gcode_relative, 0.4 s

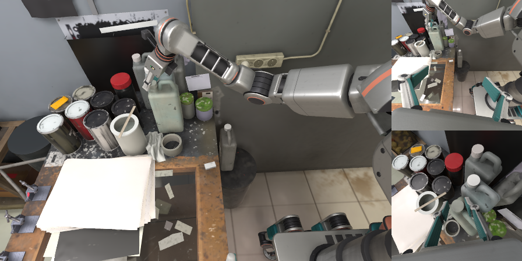R 698 -585 288, 45 -30 -84, -54 -84 1, 46. L 410 36 422, 3 -82 -57, -97 11 -20, 144. Camera 516 79 828, 3 -61 -79, -100 3 -6

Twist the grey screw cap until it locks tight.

T1 G91 G1 X3.1 Y0.0 Z0.2 A4.2 B7.1 C39.9 S46.1
T2 G91 G1 X0.0 Y0.1 Z0.0
